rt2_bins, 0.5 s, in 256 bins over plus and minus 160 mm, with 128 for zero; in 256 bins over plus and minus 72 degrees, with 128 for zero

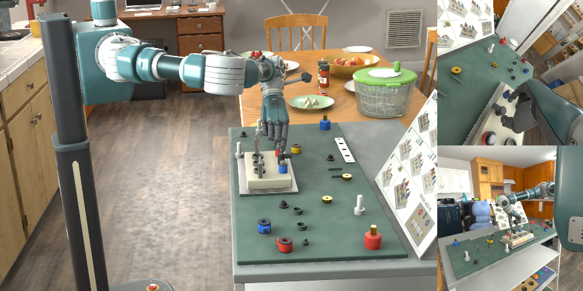R 458 -328 912, 0 0 -100, -31 -95 0, 18, tips 15 23 124, 15 70 126, 6 43 75, -10 41 66, -21 39 60. Base. Camera -216 -1800 1548, 29 88 -36, 94 -33 -5

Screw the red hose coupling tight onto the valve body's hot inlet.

0 128 128 128 128 128 128 0 128 103 126 134 153 126 128 178 166 128 128 128 128 128 128 128 128 128
